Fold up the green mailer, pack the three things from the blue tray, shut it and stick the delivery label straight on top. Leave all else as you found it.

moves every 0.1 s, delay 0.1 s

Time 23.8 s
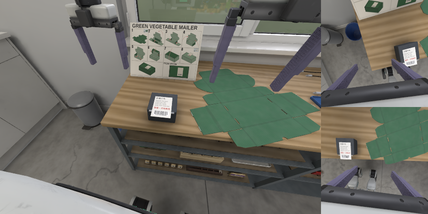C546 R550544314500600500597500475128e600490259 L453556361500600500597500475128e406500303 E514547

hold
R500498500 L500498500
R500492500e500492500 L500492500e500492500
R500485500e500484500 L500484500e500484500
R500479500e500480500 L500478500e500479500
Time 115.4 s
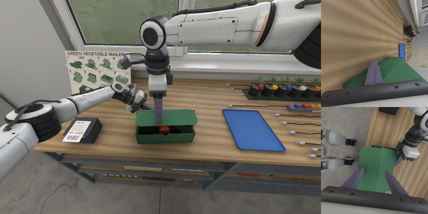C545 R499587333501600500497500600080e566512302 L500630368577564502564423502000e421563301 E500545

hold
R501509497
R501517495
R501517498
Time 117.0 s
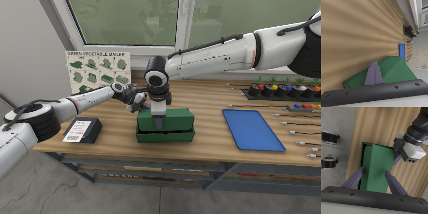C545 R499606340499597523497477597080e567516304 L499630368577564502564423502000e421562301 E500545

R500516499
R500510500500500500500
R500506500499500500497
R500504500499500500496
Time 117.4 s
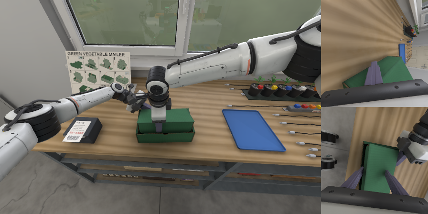C545 R499612340499597523497477597081e567519304 L499630368576564502564423502000e421563301 E500545

hold
hold
hold
hold
hold
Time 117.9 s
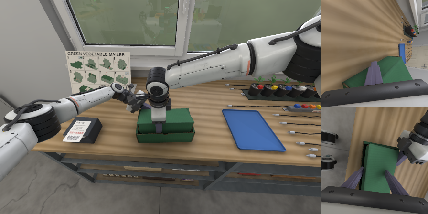C545 R499612340499597524497476597081e567519304 L499630368577564502564423502000e421563301 E500545

hold
hold
hold
R500502495493500500531
R500502491488500499500 L498497500501500500500
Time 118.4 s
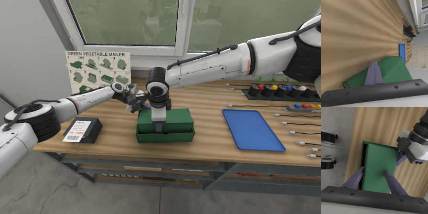C545 R499612340499597524497476597078e567519304 L499630368577564502564423502000e421563301 E500545

R501504489487500499500 L484479505508502502500
R500506488487500500500 L468461510515504505500
R500509492489500500500 L463463508523506509500
R500511496491500500500 L466475504528508512500
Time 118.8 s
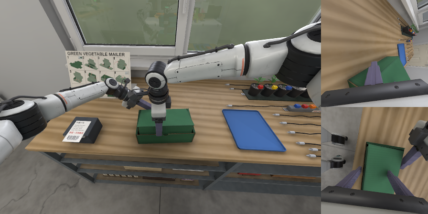C545 R499612336500600508497492600108e566523305 L492621370574567508567426491000e412557300 E500545

R500513498 L469481502531509514500e461473482
R500512499497500499500 L470483502533509515500e464473479
R501508499 L471484501533509515500
R501502500499500500460 L472485501532509516530
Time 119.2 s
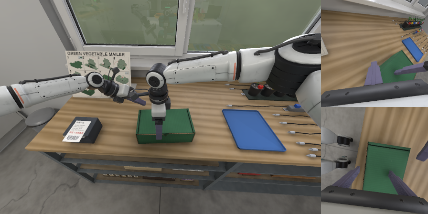C545 R499616335500600501497499600109e565527306 L478612372562572532576455453000e393545291 E500545

R503489501498500500460e501493499 L473486500529509517500
R505475503498500500460e504485497 L474486499527509517500
R511475508499500500460 L475487498527510518500e480502478
R519486513500500500460 L475487497527510521500
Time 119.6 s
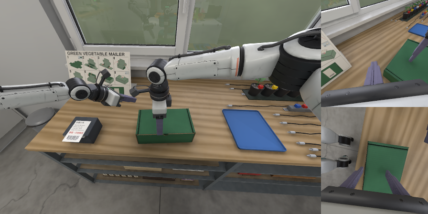C545 R500611336500600500497500600073e566523305 L466605371551565557574501432010e382537281 E500545

R523493517500500500460 L473488498527509523500
R525494519500500500460 L472487498527508524500
R525495519500500500469 L470487496528509526500
R525496519 L469485494530510528500
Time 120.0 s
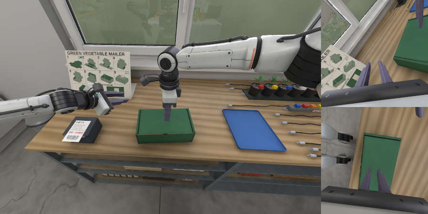C545 R510606343500600500497500600012e572522304 L454599370540553574554552434030e374542270 E500545

R525496518e510497498 L469486491529509527500
R525495519e509497498 L470488486527508524500
R525495519 L472492481522507520500
R525496518 L474498476516505514500
